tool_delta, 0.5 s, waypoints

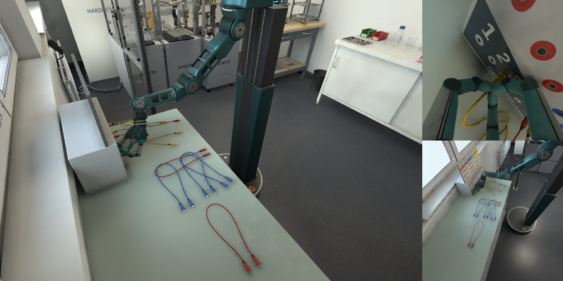R -384 743 772, -54 79 -30, -77 -31 56, 0, tips 0 -10 137, 4 3 134, -9 5 138. Base. Camera 792, 1 64 76, 100 -2 0

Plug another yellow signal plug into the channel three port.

R502501499499501500501t500515489i488493490m519489483 B500500500
